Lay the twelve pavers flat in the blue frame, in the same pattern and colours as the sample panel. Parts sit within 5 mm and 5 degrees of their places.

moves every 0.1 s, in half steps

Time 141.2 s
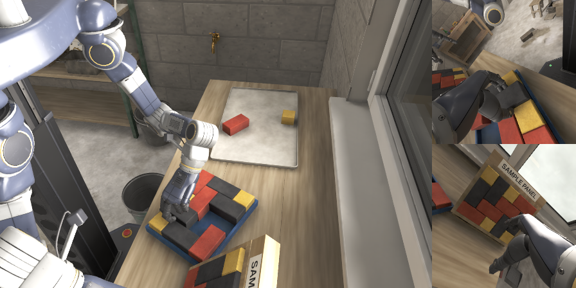C541 R451648301500600500598500479096t515488623i521606624m504606625r487607622l472604602e387657332 L464677382500600500559500581046t515486625i524425625m507425625r490457556l478458551e444654460

Lt500503500i500496500m500496500
Lt501507499i500492500m500492500r500501502l500501501
Lt501506499i500491500m500491500r500500504l501503503
Lt501503500i500491500m500491500r500501504l500501504
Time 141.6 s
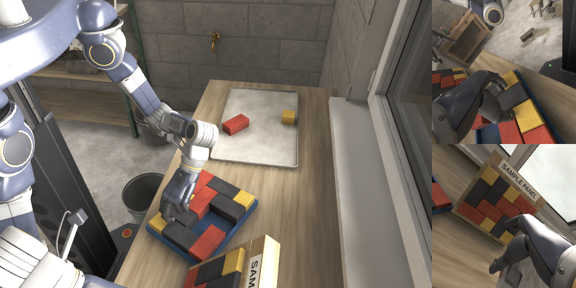C541 R451648301500600500598500479096t515488623i521606624m504606625r487607622l472604602e387657332 L464677383500600500559500580059t515491624i524417625m507418625r490458559l478460553e444654460

L501492502500498500500t500503500i500489500m500488500r500503504l501501503
L505474507502496499500t500501501i499490500m500489500r500502504l501500506
L515460522501488497500i500499500m500498500r500502504
L532458543499478498500i500505500m500504500r500500502
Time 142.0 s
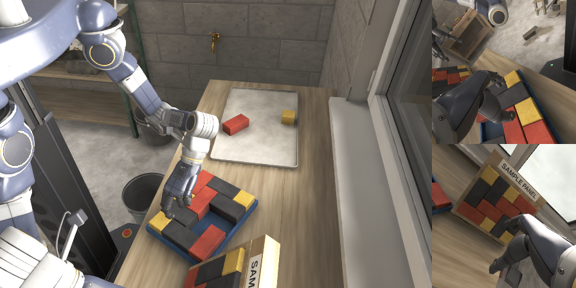C541 R451648301500600500598500479096t515488623i521606624m504606625r487607622l472604602e387657332 L467671386501600500554499584068t515493625i524410625m507409625r490460564l479461559e445654461

L552464563498468501500r500500502e491500525
L566476579501462502500m500503500
L575486590500458500500r500500502
L577494594500458500500
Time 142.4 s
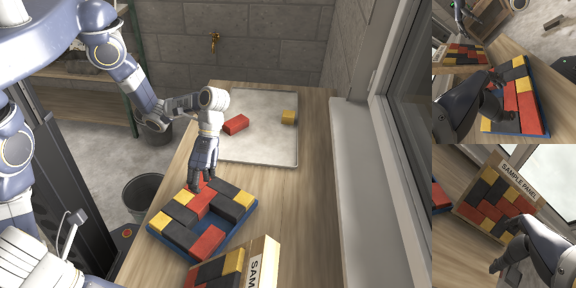C541 R451648301500600500598500479096t515488623i521606624m504606625r487607622l472604602e387657332 L482666404500600500526500597064t515493625i524414625m507413625r490460566l479461559e441654466

L578498596502458499500
L579500595502456499500
L579500595500456500500
L579500595500458500500
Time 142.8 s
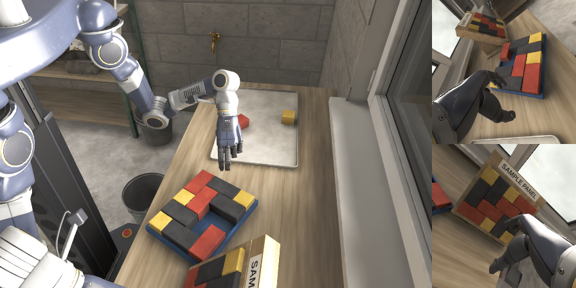C541 R451648301500600500598500479096t515488623i521606624m504606625r487607622l472604602e387657332 L500666425500600500493500600064t515493625i524414625m507414625r490460566l479461559e439654470

L579498595502458499500
L579498595502458499500
L579500595502456499500e522482532
L579500595502456499500
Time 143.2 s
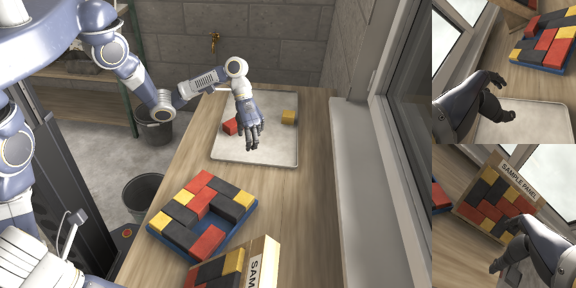C541 R451648301500600500598500479096t515488623i521606624m504606625r487607622l472604602e387657332 L518666447499600500460499592064t515493625i524414625m507414625r490460566l479461559e444651477

L579498595499458498500
L579498593499458498500
L579498593502456499500
L579498593502456499500
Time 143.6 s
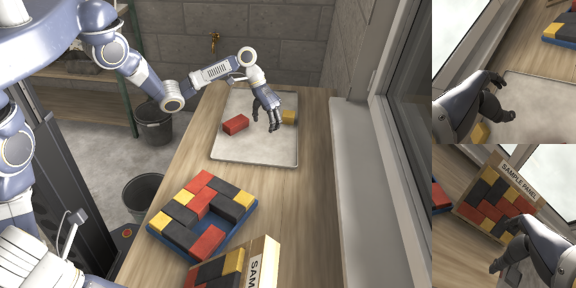C541 R451648301500600500598500479096t515488623i521606624m504606625r487607622l472604602e387657331 L536666468499600500432500573064t515493625i524414625m507414625r490460566l479461559e450645482

L579498593501456497500
L579498593501456497500
L577500590502458499500
L573504585502460499500
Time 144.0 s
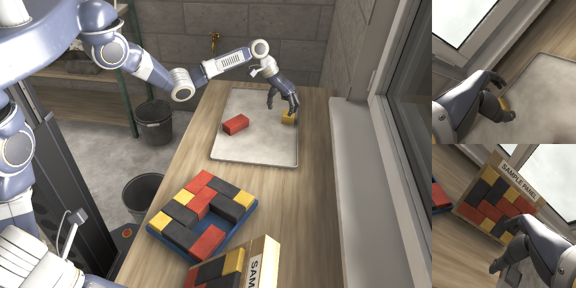C541 R451648301500600500598500479096t515488623i521606624m504606625r487607622l472604602e387657332 L552666487499600499414499551064t515493625i524414625m507414625r490460566l479461559e460636487

L564512573501464497500e536456514
L548520556501470497500e527466508
L532526537501478497500
L518528517502488499500
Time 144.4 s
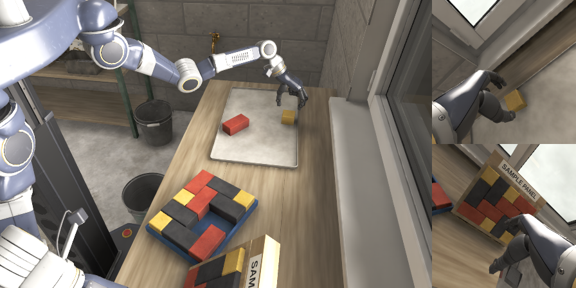C541 R451648301500600500598500479096t515488623i521606624m504606625r487607622l472604602e387657332 L563671501499600499404500528064t515493625i524414625m507414625r490460566l479461559e466629489

L506520504502494499500
L500510500
hold
hold
hold
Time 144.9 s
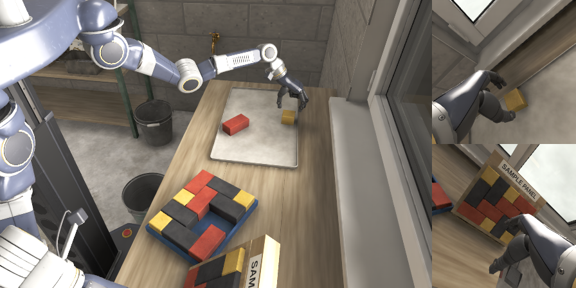C541 R451648301500600500598500479096t515488623i521606624m504606625r487607622l472604602e387657332 L564674502500600500404500527064t515493625i524414625m507414625r490460566l479461559e467629488

hold
L497498497
L496496495
hold
hold
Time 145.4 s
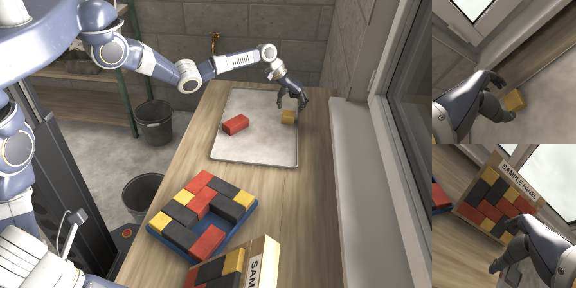C541 R451648301500600500598500479096t515488623i521606624m504606625r487607622l472604602e387657332 L564673501500600500404500527064t515493625i524414625m507414625r490460566l479461559e466629488

hold
L500514500
L500528500t500498499i500502500m500503500
L497532499500502500500t500491500i500505500m500505500r500499499
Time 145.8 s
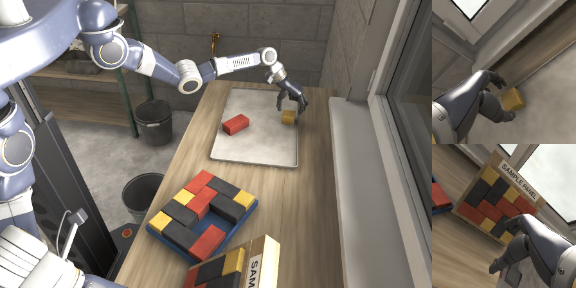C541 R451648301500600500598500479096t515488623i521606624m504606625r487607622l472604602e387657332 L564677501500600500404500527063t515492625i524414625m507414625r490460566l479461559e467629488

L497530499t500498500i500504500m500503500r500499500
L497524499t500492500i500511500m500509500
L497514499t500490500i500512500m500512500
Li500511500m500512500
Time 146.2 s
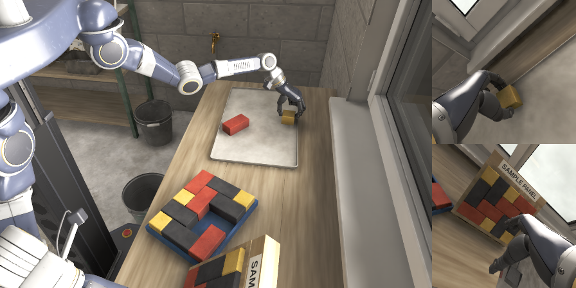C541 R451648301500600500598500479096t515488623i521606624m504606625r487607622l472604602e387657332 L564682501500600500404500528046t515485625i524424625m507423625r490459566l479461559e467630487

Lt500501500i500501500m499500500
Lt501483497i499507499m499506498r500500498l500500499
Lt503466491i498515496m499513495r500500497l500500497
L498500501t505456484i498521494m500520493
Lt504458485i498522494r500500497
